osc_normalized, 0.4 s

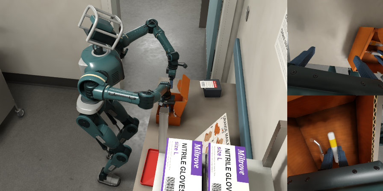R 449 13 25, 13 0 -99, -99 -3 -13, 15. L 446 226 97, 0 -10 -99, 2 -99 10, 110. Base. Camera 606 -1357 1410, -17 72 -67, 98 20 -3

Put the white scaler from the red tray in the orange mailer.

[-0.001, -0.004, -0.017, 0.000, 0.000, 0.000, 0.51, 0.000, 0.000, 0.000, 0.000, 0.000, 0.000, -1.00, 0.000, 0.000, 0.000]
